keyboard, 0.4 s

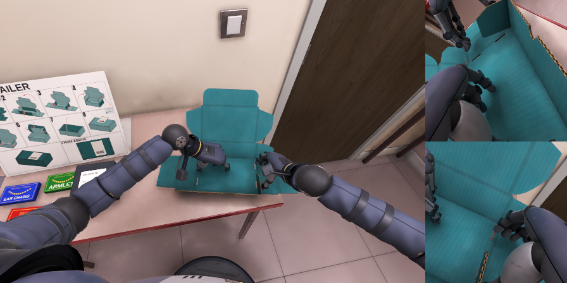R 158 617 310, -32 95 1, 5 0 100, 76, tips 12 1 124, 21 92 125, 4 92 125, -12 93 122, -28 94 107. L 3 645 341, 0 100 8, -100 1 -3, 53, tips 15 0 124, 15 -92 125, 6 -44 75, -10 -40 66, -21 -39 60. Base. Head 9 54. Camera 661, 0 81 58, 100 0 0

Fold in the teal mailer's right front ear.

R> a36 f2 s4 q5 l11 x1 thumb 2 0 0 L> x16 thumb 0 -1 0
